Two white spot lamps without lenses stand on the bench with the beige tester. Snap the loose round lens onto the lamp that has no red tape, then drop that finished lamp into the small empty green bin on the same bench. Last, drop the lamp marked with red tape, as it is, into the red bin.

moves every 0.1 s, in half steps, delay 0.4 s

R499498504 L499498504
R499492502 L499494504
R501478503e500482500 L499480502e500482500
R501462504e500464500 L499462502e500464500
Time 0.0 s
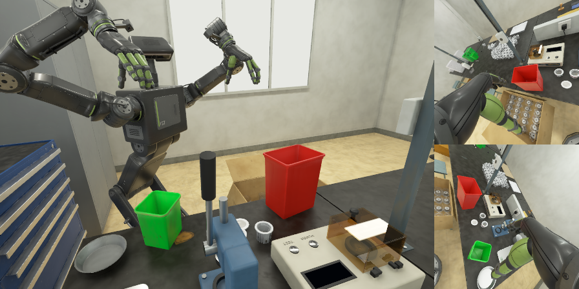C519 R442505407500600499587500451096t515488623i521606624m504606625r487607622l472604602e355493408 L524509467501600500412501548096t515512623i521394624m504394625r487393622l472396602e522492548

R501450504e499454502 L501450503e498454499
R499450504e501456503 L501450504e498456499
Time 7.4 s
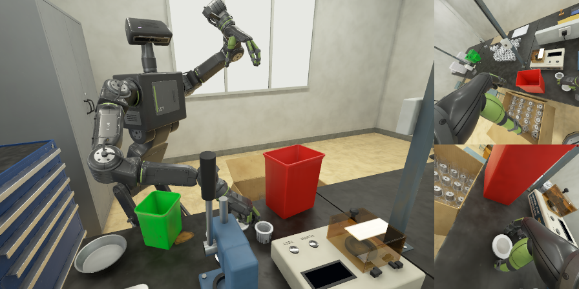C519 R515626402500600500600500495064t515506625i524585626m506586625r490540565l479539559e418559393 L524493468501600500412501548096t515512623i521394624m504394625r487393622l472396602e522475548

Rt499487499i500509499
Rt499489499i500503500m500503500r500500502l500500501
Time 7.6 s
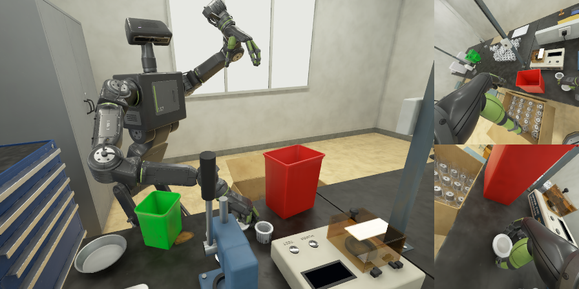C519 R515625402500600500600500495053t516514625i523582626m506581625r490540563l479539557e418559393 L524493468501600500412501548096t515512623i521394624m504394625r487393622l472396602e522475548

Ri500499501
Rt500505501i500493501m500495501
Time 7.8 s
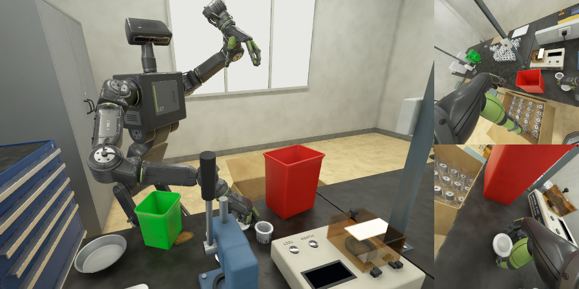C519 R515626402500600500600500495063t515510624i524587625m506587625r490540564l479539558e418559393 L524493467500600500412501548096t515512623i521394624m504394625r487393622l472396602e522475548

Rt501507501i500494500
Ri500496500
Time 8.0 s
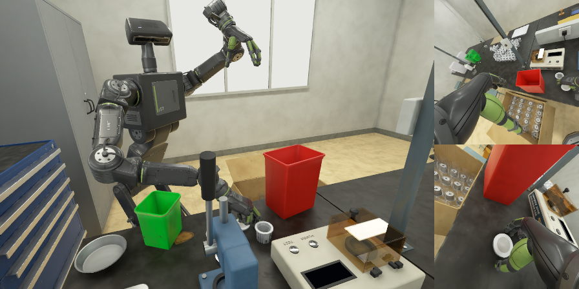C519 R515626402500600500600500495073t515502624i524591625m506589624r490540565l479539559e418559393 L524493467500600500412500548096t515512623i521394624m504394625r487393622l472396602e522475548

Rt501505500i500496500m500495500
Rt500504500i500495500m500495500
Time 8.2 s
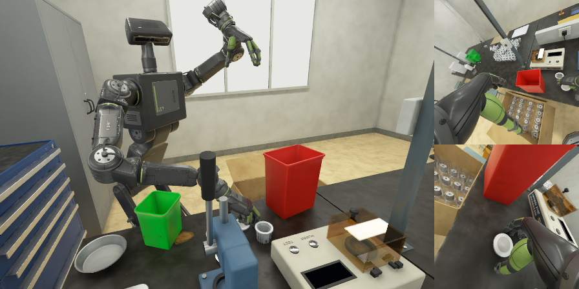C519 R515626402501600500600499495074t514500624i524589626m506589625r490540566l478539559e418559393 L524493467500600500412501548096t515512623i521394624m504394625r487393622l472396602e522475548

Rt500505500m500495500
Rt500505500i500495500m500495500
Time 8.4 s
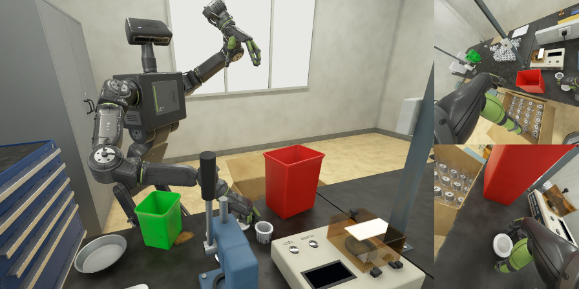C519 R515626402501600500600499495066t515504624i524585625m506586625r490540566l478539559e418559393 L524493468500600500412501548096t515512623i521394624m504394625r487393622l472396602e522475548

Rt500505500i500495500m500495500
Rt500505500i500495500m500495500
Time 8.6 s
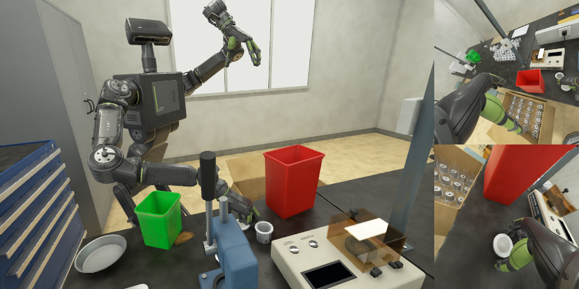C519 R515626402500600500600500495062t515505624i524582626m506584625r490540566l478539559e418559393 L524493468500600500412501548096t515512623i521394624m504394625r487393622l472396602e522475548

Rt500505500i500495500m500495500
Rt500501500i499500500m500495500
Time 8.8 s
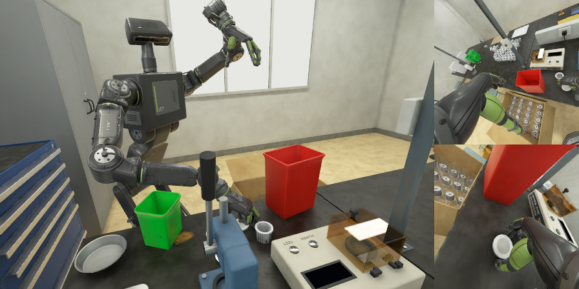C519 R515626402500600500600500495058t515507624i524580625m506581625r490540566l478539559e418559393 L524493468500600500412501548096t515512623i521394624m504394625r487393622l472396602e522475548

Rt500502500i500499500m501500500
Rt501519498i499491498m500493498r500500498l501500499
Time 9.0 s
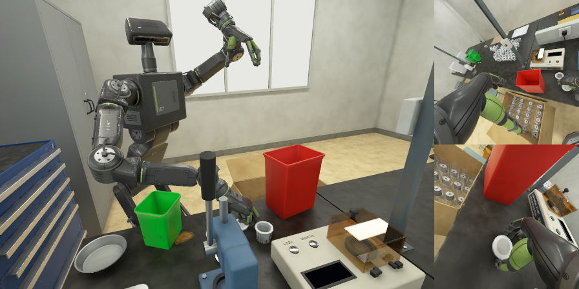C519 R515626402500600500600500495055t515508624i524578626m506578625r490540566l478539559e418559393 L524493468500600500412501548096t515512623i521394624m504394625r487393622l472396602e522475548

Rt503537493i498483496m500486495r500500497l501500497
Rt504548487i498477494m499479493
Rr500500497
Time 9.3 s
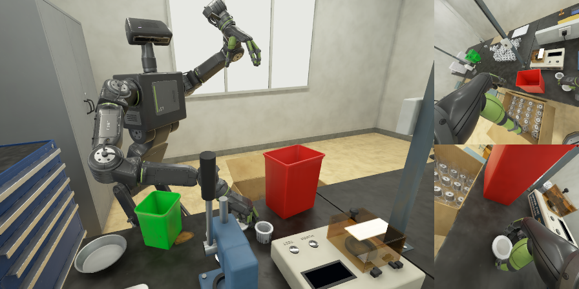C519 R515626402501600500600499495054t515508624i524577626m506576625r490540566l478539559e418559393 L524493468500600500412501548096t515512623i521394624m504394625r487393622l472396602e522475548

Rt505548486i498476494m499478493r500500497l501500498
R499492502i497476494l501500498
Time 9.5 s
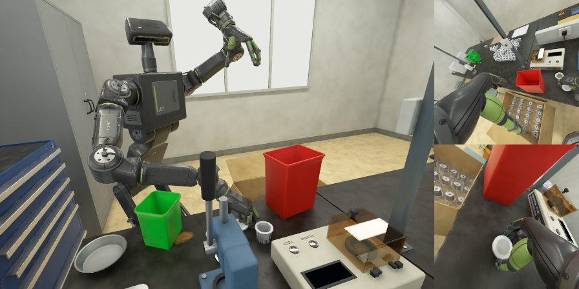C519 R515626402500600500600500495051t515509624i524576625m506576625r490540565l479539558e418559393 L524493468500600500412501548096t515512623i521394624m504394625r487393622l472396602e522475548

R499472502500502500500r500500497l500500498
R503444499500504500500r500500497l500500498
